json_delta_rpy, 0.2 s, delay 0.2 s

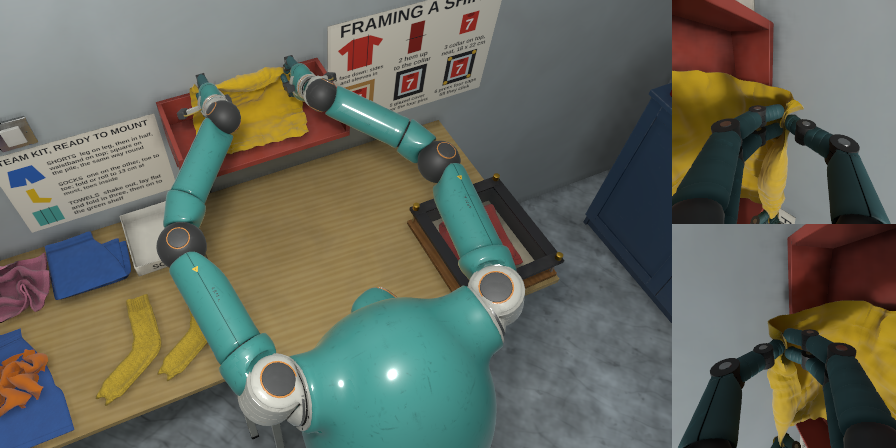R 778 -93 464, 90 2 -43, -43 0 -90, 0, tips 0 -7 143, 12 8 145, -12 8 145. L 782 126 476, 90 -1 -43, 43 1 90, 0, tips 0 8 143, 12 -8 145, -12 -8 145. Base. Camera -381 304 1491, 53 -25 -81, -41 -91 1

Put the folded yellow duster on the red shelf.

{"right": {"position": {"x": 3.4, "y": -0.4, "z": -2.8}, "rotation": {"roll": 0.2, "pitch": -0.3, "yaw": 0.0}}, "left": {"position": {"x": 2.9, "y": -0.6, "z": -2.7}, "rotation": {"roll": 0.0, "pitch": -0.3, "yaw": 0.0}}}
